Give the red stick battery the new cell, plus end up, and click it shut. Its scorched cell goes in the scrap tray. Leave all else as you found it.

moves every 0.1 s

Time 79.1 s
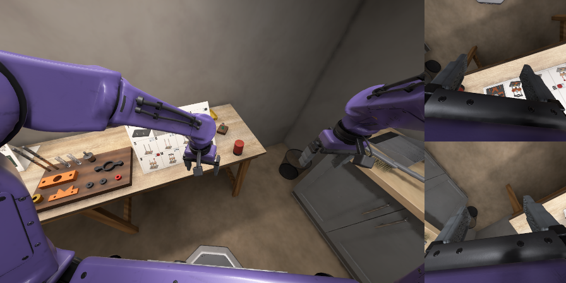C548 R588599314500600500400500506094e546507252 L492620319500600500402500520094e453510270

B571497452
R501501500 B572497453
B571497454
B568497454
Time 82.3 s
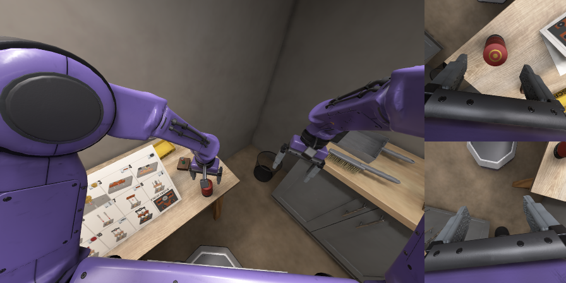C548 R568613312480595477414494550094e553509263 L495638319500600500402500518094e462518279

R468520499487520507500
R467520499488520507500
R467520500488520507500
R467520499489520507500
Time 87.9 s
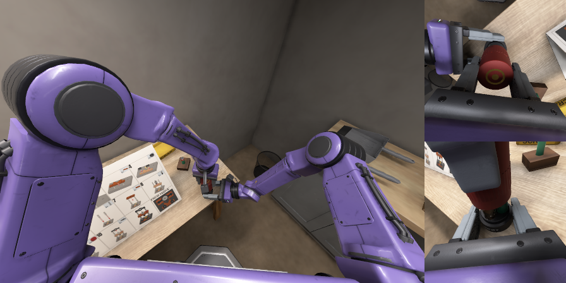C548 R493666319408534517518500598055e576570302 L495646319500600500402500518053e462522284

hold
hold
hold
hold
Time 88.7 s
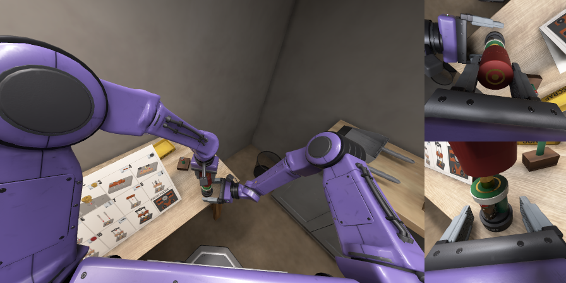C548 R493666319408534517518500598083e576570303 L495637321500600500402500518053e458518281

L486494556
L484500565
L483502569
L483502569
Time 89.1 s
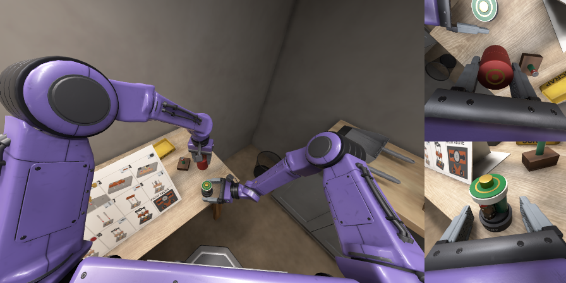C548 R493666319408534517518500598083e576570302 L490636340500600499402500518053e454525290

L483501569
L483502568
L483509565
L485518559
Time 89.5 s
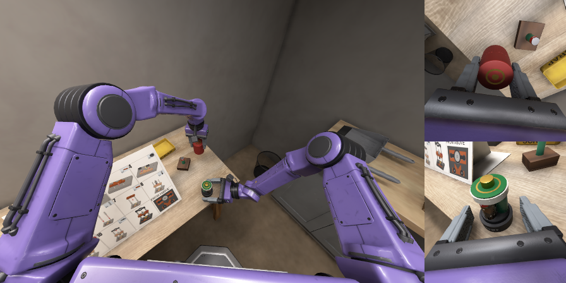C548 R493666319408534517518500598083e576570302 L483638366500600499402500518053e451538301

L490531542
L495541525
L499545510
L501543503
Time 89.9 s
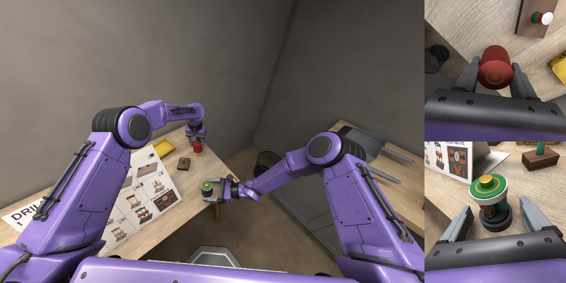C548 R493666319408534517518500598083e576570302 L481649375500600499402500518053e453554307

L501530500
hold
hold
hold
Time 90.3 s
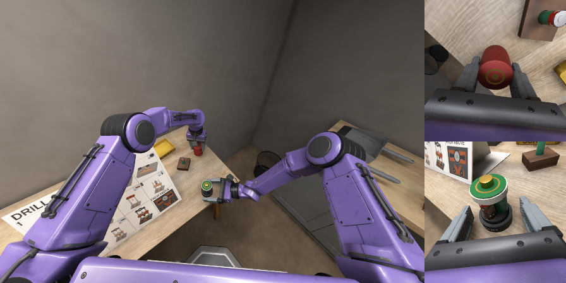C548 R493666319408534517518500598083e576570302 L481657375500600500402500518053e453559308

hold
hold
R504493499501498496500 L500507500
R508487498502496492500 L500514500
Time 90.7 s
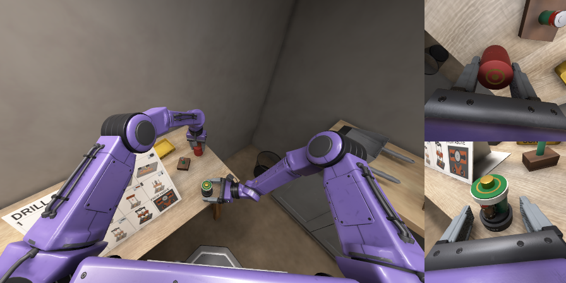C548 R493665319408536516517499599083e576569302 L481658375500600500402500518053e453559308

R510482497503492486500 L500517500
R508483496504490483500 L500514500
R506485497504489480500
R504488498504489481500
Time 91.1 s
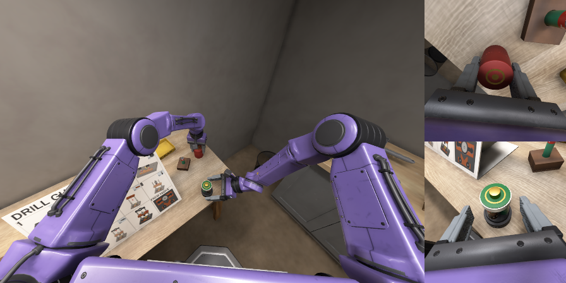C548 R496660318414550509507494600083e571554300 L481662375500600500402500518053e454563309

R503492499503492486500e492474492
Re520498497
Re543514499
Re549524499
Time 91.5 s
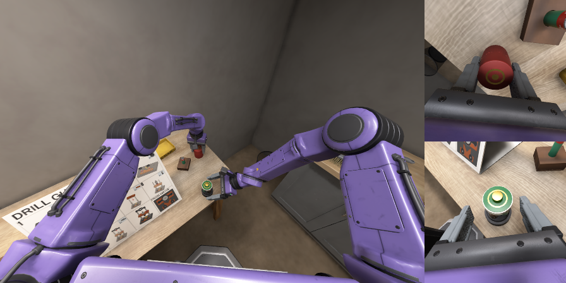C548 R497658318420560505499491600083e574550299 L481662375500600500402500518053e454563309

Re547527497
Re543527495
Re536525494
Re531523493
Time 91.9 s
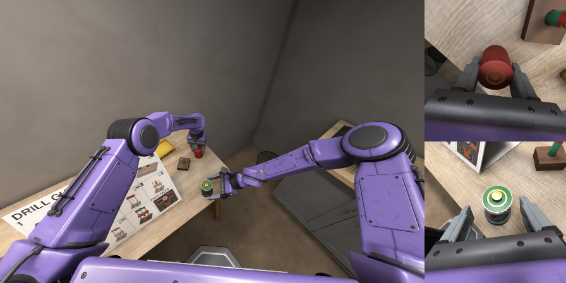C548 R497658318420560505499491600083e589559297 L481662375500600500402500518053e454563309

Re523520494
Re520518494
R500499500500500500500e515515495 L500500500500500500527
R500497499501498496500e501497499
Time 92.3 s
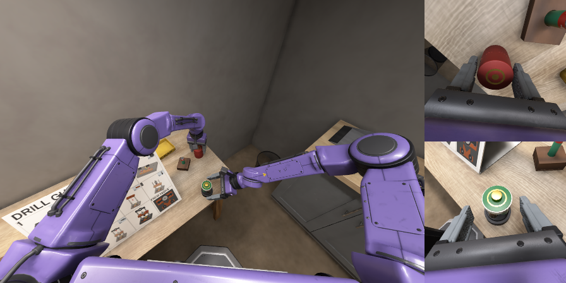C548 R497658318420560505499491600083e596565295 L481662375500600500402500518076e454563309

R501493499502494489500
R501489498504490484500e457446505
R502488499504489480500e443436501
R503489499504489479500e436439495
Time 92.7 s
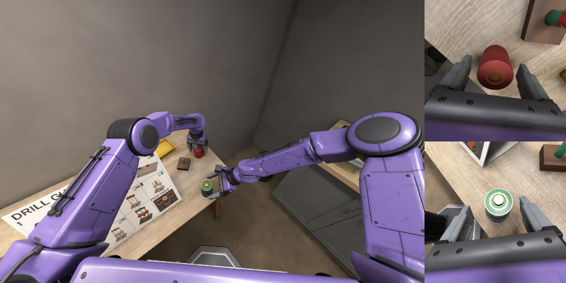C548 R497655317432573500487488598083e586552296 L481662375500600500402500518080e454563309

R503489500504489479500e430442488
R503488500505489479500
R502488500505489479500
R501490500503491483500e446471479
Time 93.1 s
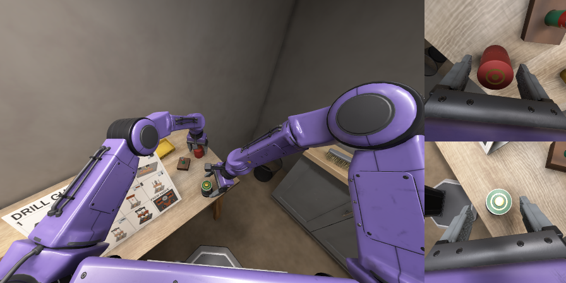C548 R498651317452587497472488595083e562533291 L481662375500600500402500518080e454563309

Re478488490
Re507501502
Re520507507
Re523509508
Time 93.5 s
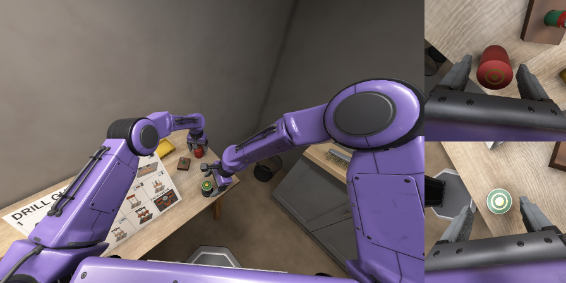C548 R498650317457590496468489594083e558531289 L481662375500600500402500518080e454563309

Re523510508
Re523511507
Re523512507
Re523513507
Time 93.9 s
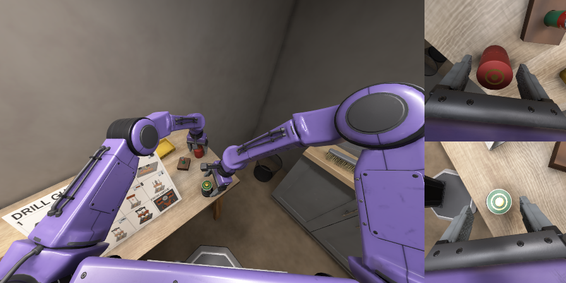C548 R498650318457590496468489594083e566534292 L481662375500600500402500518080e454563309

Re523514507
Re523515506
Re524518506
R500499500501499498488e519515505 L500496500
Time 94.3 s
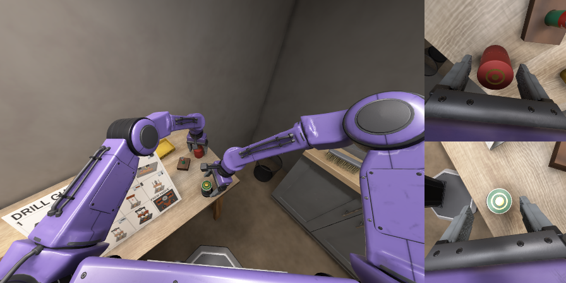C548 R498650317457590496468489594080e574539294 L481662375500600500402500518080e454563309

R499495501502495492500e500502501 L500483500e495488499
R498491502504492486500e478488497 L500466500
R496488502504489481500e463481494 L498448499
R494487501505489480500e458480492 L495443498500498500500
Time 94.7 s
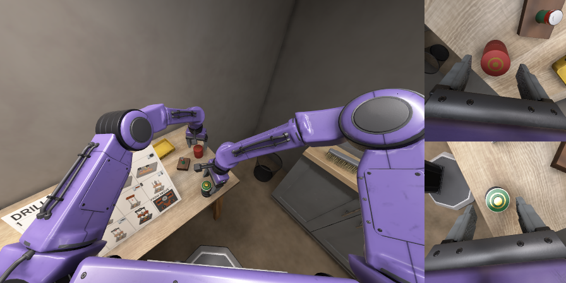C548 R497647318472596496458491590071e570538294 L481651375500600500402500518080e452556308

R494487501504489479500e457484491 L493453498500492500500
R495488502504489480500 L492471498500486500500
R496490503504490482500 L491486498499480500500
R497492503503492485500 L491493499499478500500
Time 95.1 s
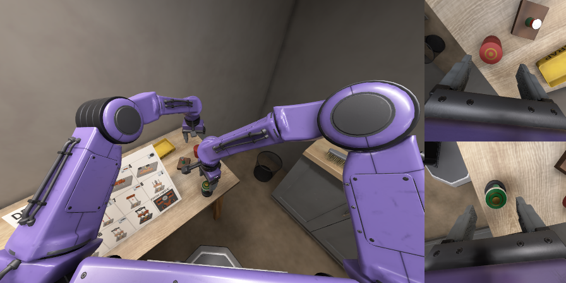C548 R496643319494600499446498584071e557533291 L478640374500600500400500501080e450547305

R498495501502495491500 L490496498499476500500
L490496498500476500500
L489496497500476500500
L489497497500476500500
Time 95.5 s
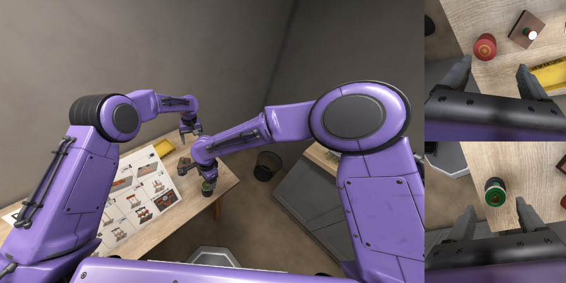C548 R495642319500600500443500582071e552532289 L475639374500600500404500474080e450544304

L489498498500476500500
L488498498500477500500
L489499497500479500500
L491498498500483501500
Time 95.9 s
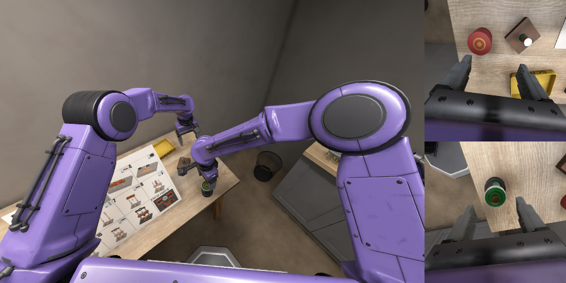C548 R495642319500600500443500582071e552532289 L471638373501600500413500452080e450542303

L495499498500489501500
hold
hold
hold
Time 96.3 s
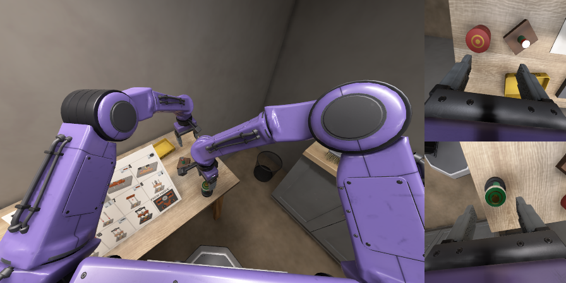C548 R495642319500600500443500582071e552532289 L470638373500600500418500443080e451541302

R499507500500500500460
R499514500
R499519500
R500520500
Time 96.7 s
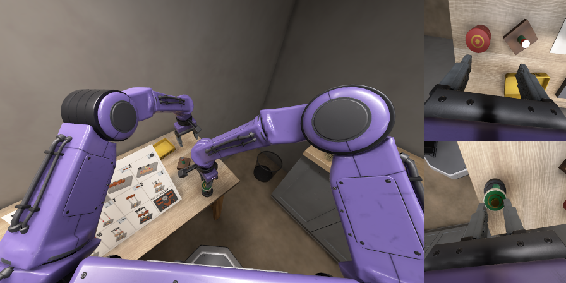C548 R495646319500600500443500582031e550534290 L470638373500600500418500443080e451541303

R500519500e495511506
R500517500e496510506
R500511500e498507504
hold
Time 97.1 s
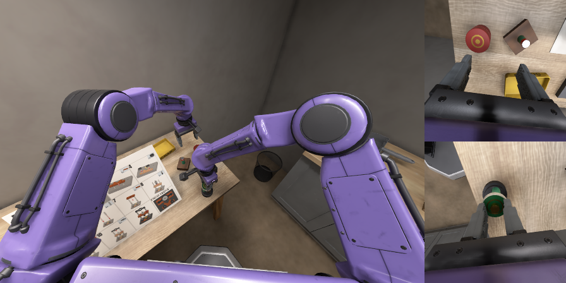C548 R495652319500600500443500582031e549538292 L470638373500600500418500443080e451541302

hold
R500500500500500500470
hold
hold
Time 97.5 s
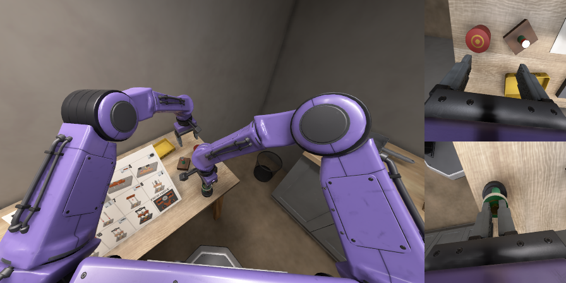C548 R495652319500600500443500582015e549538292 L470638373500600500418500443080e451541303

hold
R500499499
R500493499
R501485500
R506473502
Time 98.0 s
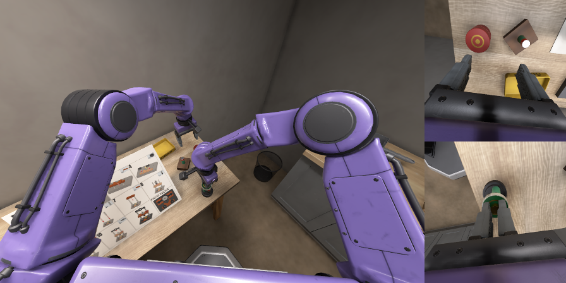C548 R495649319500600500443500582015e549537292 L470638373500600500418500443080e451541302

R515466503
R533470508e534481492
R551481512e545487495 L502500498500500500480
R565492516e551493496 L508499486
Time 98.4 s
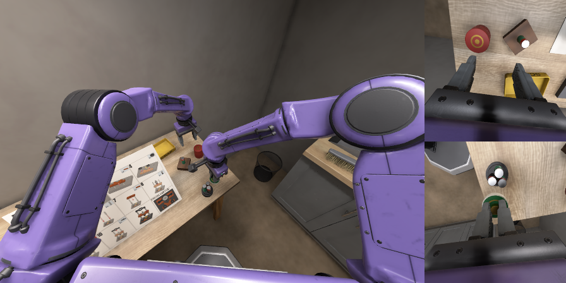C548 R507640322499600500443500582015e559531289 L470638372500600500418500443060e451541303

R570497517e552496495 L515499471500499500500
R571498517e550498492 L523499454500498500500
R570497515e549499490 L527498442
R569496515e548502488 L530500436500497500500
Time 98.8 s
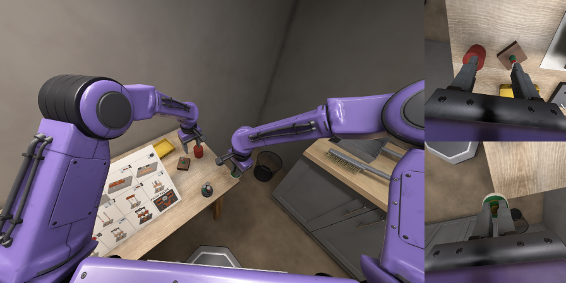C548 R530639328499600500443500582015e576529287 L478638357500600500419500442060e454532296

R568497515e547504487 L530502435
R564498516e542506487 L531506435499498500500
R555499514e534506488 L531508436499498500500e515480475
R536499509e521504492 L530511436e512485479
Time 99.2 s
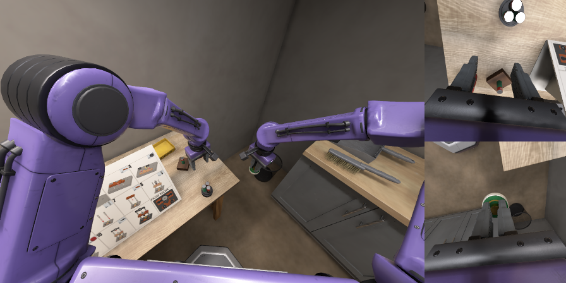C548 R551639333499600500443500582015e591531282 L488640336500600500420500440060e461524286

R518499504 L529513437499498500500e508489484
L526513442e507493488
L522511451500499499500e504496492
L515507469e502498496
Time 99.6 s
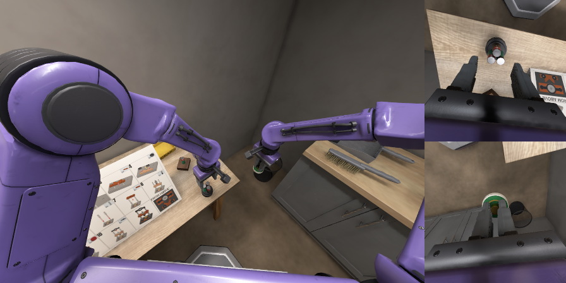C548 R554638334500600500443500582015e594532281 L497644317500600501421500439060e465520281

hold
hold
hold
L499500500
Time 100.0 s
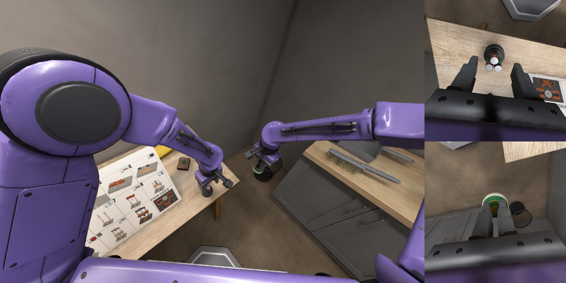C548 R553639334500600500443500582015e594532281 L498644315500600501421500439060e464520281

hold
L500503500499498500469
L501509501499495500500
L501516501500494500500e505510510
